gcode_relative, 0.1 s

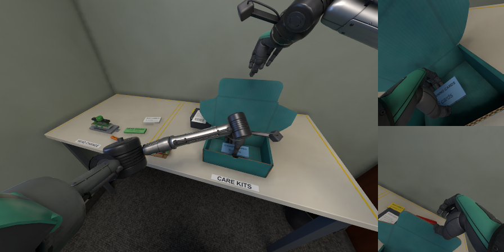R 649 -25 1168, 33 18 -93, 94 -2 33, 26, tips 15 26 124, 21 67 126, 4 68 125, -13 68 122, -28 70 109. L 562 -24 870, 1 0 -100, -100 4 -1, 50, tips 15 -8 124, 21 -73 126, 4 -73 125, -13 -73 122, -28 -68 109. Base. Head 19 30. Camera 151 29 1288, 74 28 -62, 32 -95 -5

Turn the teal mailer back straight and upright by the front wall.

T2 G91 G1 X0.9 Y-0.8 Z-7.3 A-0.3 B-0.1 C0.3 S35.5
T2 M100 (thumb) 0.2 5.0 1.0
T2 M100 (index) -0.2 -1.4 1.0
T2 M100 (middle) -0.4 -2.1 1.5
